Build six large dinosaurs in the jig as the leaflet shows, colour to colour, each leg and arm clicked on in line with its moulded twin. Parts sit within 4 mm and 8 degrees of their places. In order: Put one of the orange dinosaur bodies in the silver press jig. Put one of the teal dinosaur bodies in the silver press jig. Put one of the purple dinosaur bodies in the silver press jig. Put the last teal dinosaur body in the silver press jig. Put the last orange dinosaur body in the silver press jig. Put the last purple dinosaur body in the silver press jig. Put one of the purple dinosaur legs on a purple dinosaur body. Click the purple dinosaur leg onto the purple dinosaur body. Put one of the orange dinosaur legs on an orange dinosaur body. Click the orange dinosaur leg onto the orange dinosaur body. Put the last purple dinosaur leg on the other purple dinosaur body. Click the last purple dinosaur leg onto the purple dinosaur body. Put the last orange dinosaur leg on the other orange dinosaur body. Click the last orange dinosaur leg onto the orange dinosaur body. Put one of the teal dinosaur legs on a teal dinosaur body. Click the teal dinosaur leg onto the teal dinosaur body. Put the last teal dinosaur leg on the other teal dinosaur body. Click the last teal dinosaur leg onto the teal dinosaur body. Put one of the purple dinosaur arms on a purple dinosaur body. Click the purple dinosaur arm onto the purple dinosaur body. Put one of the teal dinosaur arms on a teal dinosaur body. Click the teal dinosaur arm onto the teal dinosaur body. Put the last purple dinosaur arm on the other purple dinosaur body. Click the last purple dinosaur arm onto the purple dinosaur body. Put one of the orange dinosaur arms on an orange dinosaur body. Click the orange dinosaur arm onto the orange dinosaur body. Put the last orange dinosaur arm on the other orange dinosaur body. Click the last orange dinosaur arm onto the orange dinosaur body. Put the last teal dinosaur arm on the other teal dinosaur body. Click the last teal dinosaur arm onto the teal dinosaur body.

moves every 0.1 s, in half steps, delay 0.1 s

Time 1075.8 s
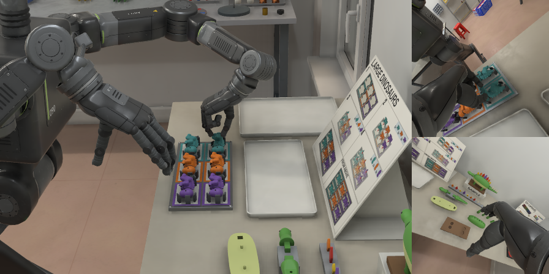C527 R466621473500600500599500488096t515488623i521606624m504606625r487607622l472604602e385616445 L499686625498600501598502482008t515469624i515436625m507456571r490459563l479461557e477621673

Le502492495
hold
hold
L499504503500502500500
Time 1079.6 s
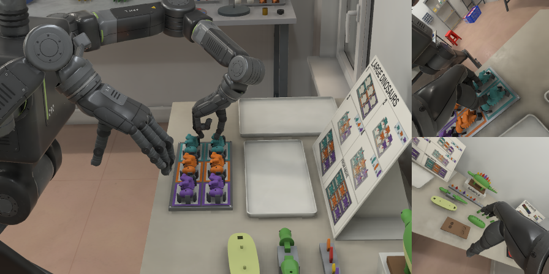C527 R465621473500600500599500488096t515488623i521606624m504606625r487607622l472604602e385617445 L494688627499600502597502478016t515475624i515432626m507456574r490460566l478461559e476620675

Lt500499500
hold
hold
L505484511500490500500t500502500i500498500
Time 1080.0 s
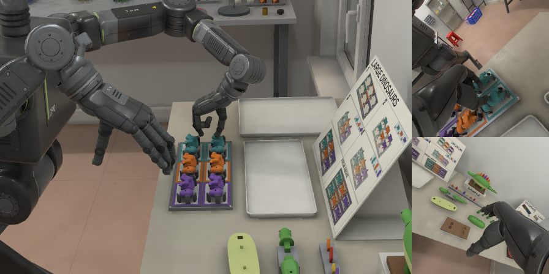C527 R465621473500600500599500488096t515488623i521606624m504606625r487607622l472604602e385617445 L494687627498600502597503478016t516474625i515432626m507456574r490460566l478461559e476620675

L513470525500476500500t500508500i500492500
L529458550499450498500t500513500i500487500
L541458576499424498500t500514500i500486500e462480561
L549456590498410496500
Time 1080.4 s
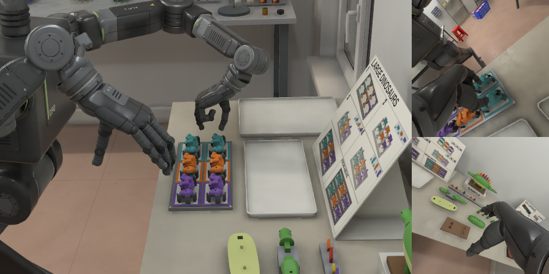C527 R466621473500600500599500488096t515488623i521606624m504606625r487607622l472604602e385617445 L497682631498600502600502494026t515481625i515424626m507456574r490460566l478461559e474619679

L550456591498406496500
L550454591498406496500
L548456586499410498500e454488549
L541464571499426498500
